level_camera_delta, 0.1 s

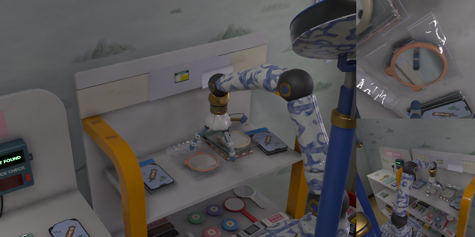R 127 875 1425, 0 100 1, -49 1 -87, 142, tips 0 -92 141, 79 46 141, -80 46 141. Base. Camera 950, -1 47 88, 100 2 0

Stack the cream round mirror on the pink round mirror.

R544500538500499500500t500500500i500500500m500500500 B500500500
